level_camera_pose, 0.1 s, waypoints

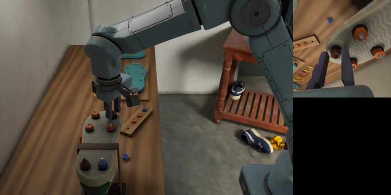R -94 475 639, -1 100 0, -54 0 -84, 26. Camera 681, 0 55 83, 100 -1 0
R477619410499600500446500416026

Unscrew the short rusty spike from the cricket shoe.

R476619411500600501414500449026
